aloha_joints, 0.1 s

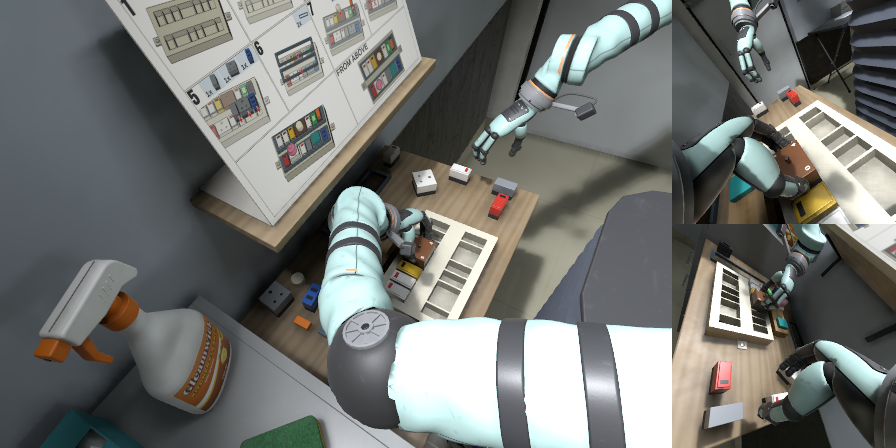R joints 30 73 -51 128 63 -50 34, 372 -206 120, 0 0 -100, 71 71 0, 50, tips 13 8 105, 17 71 105, 4 71 106. L joints 69 37 -86 77 137 -58 -37, 422 41 71, -31 0 -95, 0 100 0, 43, tips 13 -10 105, 18 -65 105, 3 -65 105. Torso joints 291. Base. Camera 269 408 671, 43 -44 -79, -82 -56 -14
[1.198, 0.644, -1.496, 1.339, 2.396, -1.007, -0.654, 0.53, 0.013, -0.010, 0.105, 0.018, -0.065, 0.105, 0.003, -0.065, 0.105, 0.526, 1.272, -0.897, 2.230, 1.097, -0.881, 0.598, 0.63, 0.013, 0.008, 0.105, 0.017, 0.071, 0.105, 0.004, 0.071, 0.106, 0.291, 0.000, 0.000, 0.000]

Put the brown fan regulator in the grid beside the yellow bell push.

[1.194, 0.640, -1.496, 1.333, 2.391, -1.004, -0.658, 0.35, 0.014, -0.031, 0.101, 0.017, -0.050, 0.102, 0.004, -0.057, 0.103, 0.526, 1.272, -0.896, 2.230, 1.097, -0.880, 0.598, 0.63, 0.013, 0.008, 0.105, 0.017, 0.071, 0.105, 0.004, 0.071, 0.106, 0.291, 0.000, 0.000, 0.000]
